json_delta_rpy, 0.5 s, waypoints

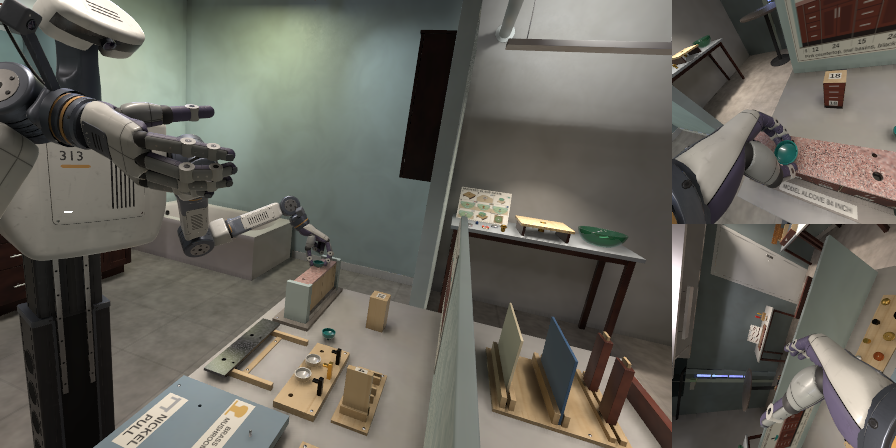R 499 -18 566, 44 89 12, 83 -35 -43, 96, tips 15 -12 123, 21 106 124, 4 106 125, -13 107 122, -28 104 102. L 169 655 146, 25 -18 -95, -60 -80 -1, 32, tips 15 -23 124, 24 -70 125, 6 -71 125, -10 -43 56, -22 -41 51. Base. Camera 878 -285 579, -55 80 -24, 80 59 11

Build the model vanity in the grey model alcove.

{"right": {"position": {"x": 0.0, "y": -0.1, "z": 0.0}}, "left": {"position": {"x": 0.0, "y": 0.1, "z": -3.5}, "grip": 0.18, "thumb": {"thumb_x": 0.2, "thumb_y": -17.0, "thumb_z": -4.0}, "index": {"index_x": -1.0, "index_y": 8.2, "index_z": -1.7}, "middle": {"middle_x": -0.6, "middle_y": 9.3, "middle_z": -3.2}, "ring": {"ring_x": -0.1, "ring_y": 0.6, "ring_z": 0.2}, "little": {"little_x": 0.6, "little_y": 0.5, "little_z": 0.3}}, "base": {"forward": 0.0, "left": -0.1, "turn_left": 0.0}}
